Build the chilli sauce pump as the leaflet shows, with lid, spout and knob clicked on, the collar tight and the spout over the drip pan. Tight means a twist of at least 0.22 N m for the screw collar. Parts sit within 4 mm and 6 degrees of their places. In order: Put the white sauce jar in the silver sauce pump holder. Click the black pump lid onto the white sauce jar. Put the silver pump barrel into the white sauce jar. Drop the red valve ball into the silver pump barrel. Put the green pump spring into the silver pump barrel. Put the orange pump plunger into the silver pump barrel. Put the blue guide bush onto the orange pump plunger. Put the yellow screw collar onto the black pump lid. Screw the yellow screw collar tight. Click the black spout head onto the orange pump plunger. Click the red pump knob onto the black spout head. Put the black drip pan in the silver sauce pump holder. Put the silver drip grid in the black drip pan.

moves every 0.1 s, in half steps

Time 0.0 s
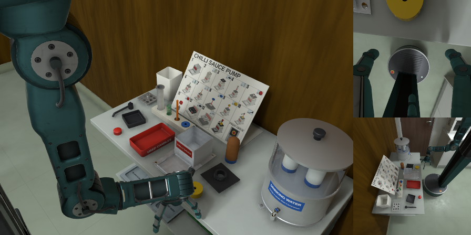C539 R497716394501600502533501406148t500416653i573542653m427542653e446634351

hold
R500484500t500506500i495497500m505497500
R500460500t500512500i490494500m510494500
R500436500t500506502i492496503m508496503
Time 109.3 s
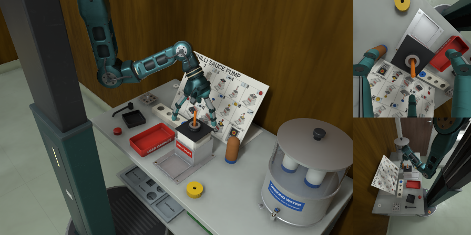C539 R517671469499600501426499567148t500416652i573542652m427542652e442633479

Rt500499500
R498500514t500509500i494497500m505497500
R494502541500496500500t500513500i489494500m510494500
R488508571t500512500m511494500
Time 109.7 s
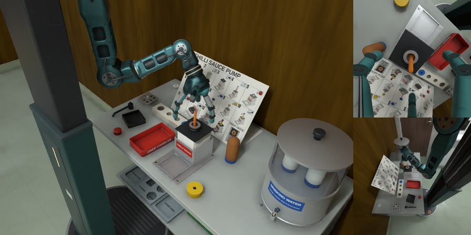C539 R517671475499600501425499566134t500426653i565538653m435538653e442633480

R484514593t500508500i491495500m510494500
R482524603t500505500i491495500m510494500
R483538600500502500500t500504500i490494500m510494500
R485556590500506500500t500505500i491495500m510494500
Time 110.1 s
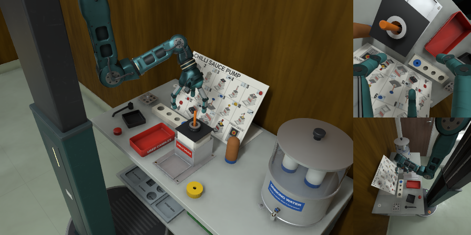C539 R513677495500600500426500567111t500433653i554531653m447531652e441633480

R488572578500512500500t500507500i490494500m510494500
R488586562500518500500t500508500i490494500m510494500
R492596547502522499500t500508500i490494500m510494500
R496594531502520499500t500508500i490494498m510494496
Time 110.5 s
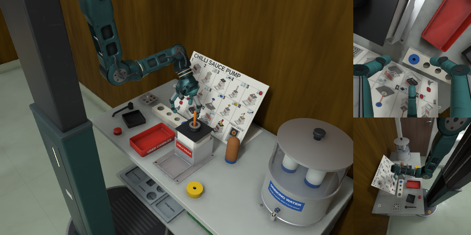C539 R511696507500600499435500576087t500442653i543525653m458524652e445633483

R496582520502516499500t500509500i490494493m510494491
R498556510t500509500i490494489m510494487
R499526503500504500500t500510499i490495486m504497493
Rt500512492i496498493m504498493
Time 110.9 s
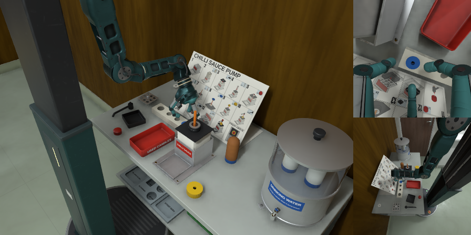C539 R511706509500600500439500580060t500454652i529517640m469518641e448633486

Rt500512488i497498494
Rt500511486m502499496
Rt500507496i496498497m503498498
Rt500503503i494496497m507496496
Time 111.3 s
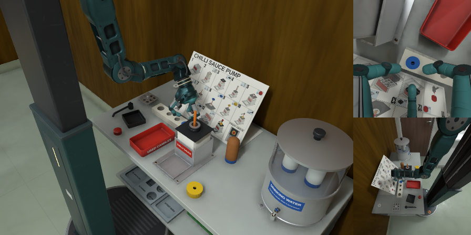C539 R511705509500600500439500580047t500467640i526515636m473516636e448633486

Rt500495506i501500501m500500499
R498514501t500499498m498501500
R498532501t500501494m496502502
R498548501502498499500i502501500
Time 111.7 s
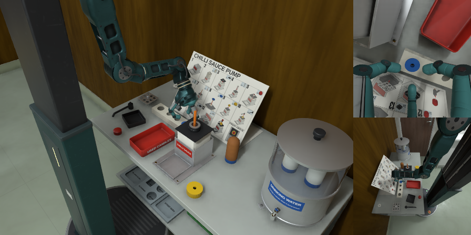C539 R510710509500600500439500579048t500467639i527516637m472516636e448632486

R498554501t500501497
R498548501t500501498
R501534502
R500520500t500500499
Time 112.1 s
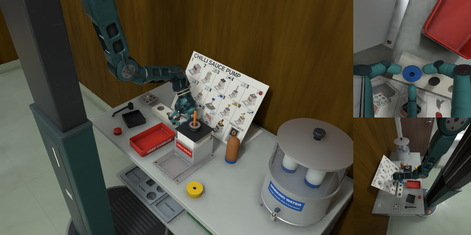C539 R510719509500600500439500579048t500468637i528516636m472516637e451632488

hold
R498502501
hold
Ri499500501m501499500
Rt500504500i496498500m504498500
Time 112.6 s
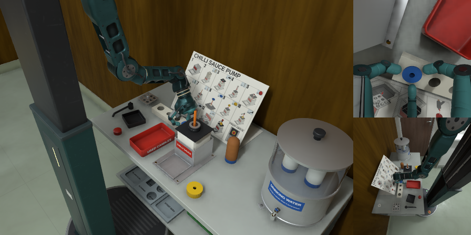C539 R510719509500600501439500579048t500468636i528516636m472516636e451632488

hold
Ri496498500m504498500
Rt500505501i496498501m504498501
Rm504498501
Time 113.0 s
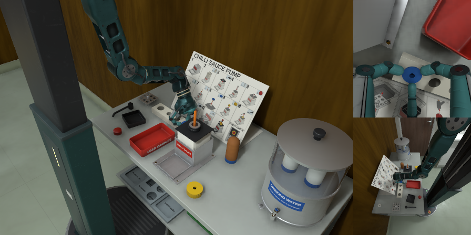C539 R510719509500600500439500579036t500474636i523513636m477513636e451632488

Ri496498500m504498500
Rt500498500i496498500m501500500
Rt500500499i498499499m503498499
Rt500502498i496498497m505497497
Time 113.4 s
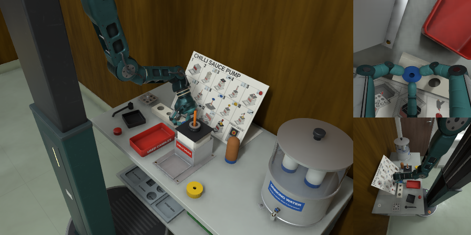C539 R510719509500600501439500579034t500474636i521512636m478513637e451632488

hold
R500496500
R500488500
R502474499
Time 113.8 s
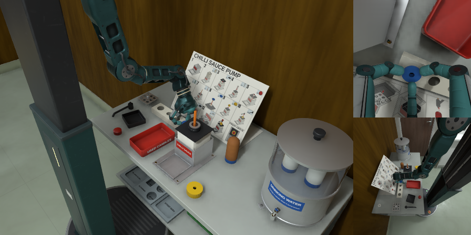C539 R510717509500600500438500579034t500474636i522512636m479512636e451632488

R499462498m504498498
R500448496500498500500
R501438493500494500500
R504420487500490500500
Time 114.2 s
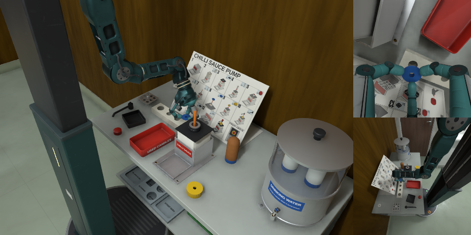C539 R510706508500600501436500577034t500474636i522512636m479512636e447633485

R504406478500488500500
R504398469500488500500
R506398459498490501500
R510402448498494501500
